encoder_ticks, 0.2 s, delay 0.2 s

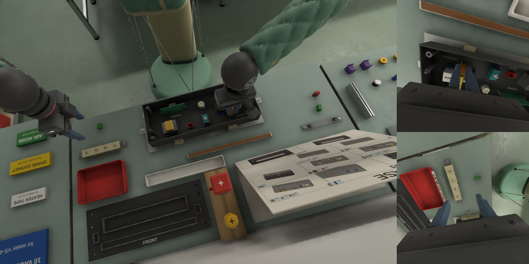R joints 94 44 -90 107 -87 92 -40, 753 -162 149, 0 0 -100, -97 -23 0, 60. L joints 109 58 -118 117 93 -75 69, 682 309 63, 0 0 -100, 23 -97 0, 12. Torso joints 568. Camera 975 241 665, -34 -7 -94, 1 100 -8
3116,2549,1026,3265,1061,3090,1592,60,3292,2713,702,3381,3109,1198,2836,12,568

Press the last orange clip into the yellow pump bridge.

3115,2548,1026,3264,1061,3090,1591,60,3284,2712,700,3378,3103,1203,2836,0,568
